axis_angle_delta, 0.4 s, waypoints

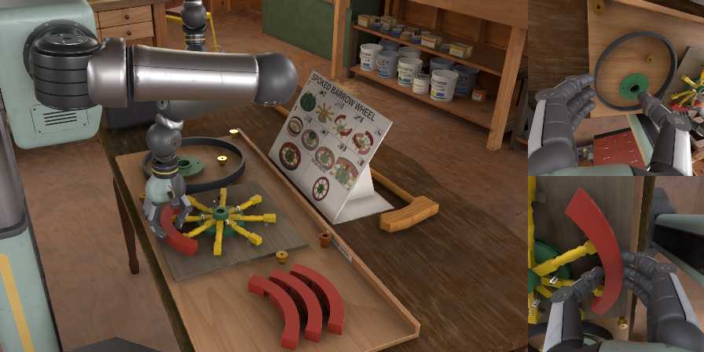R 241 -56 819, -6 2 -100, -100 -5 6, 27, tips 0 -27 145, 23 16 147, 0 18 146, -23 16 147. L 476 410 957, -7 -23 -97, 6 -97 23, 64, tips 0 42 145, 23 -39 147, 0 -39 147, -23 -39 147. Base. Camera 20 -1168 1587, 34 80 -49, 92 -40 0

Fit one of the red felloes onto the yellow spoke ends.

right position: 0.1 0.0 2.1; rotation: -0.93 0.36 0.07 0.1; gripper: 3.6; thumb: 0.0 -0.5 0.0; index: 0.0 0.8 0.0; middle: 0.0 0.8 0.0; ring: 0.0 0.8 0.0
left position: 0.0 0.0 0.0; gripper: 6.4; thumb: 0.0 0.0 0.0; index: 0.0 0.0 0.0; middle: 0.0 0.0 0.0; ring: 0.0 0.0 0.0
base: 0.0 0.0 0.0
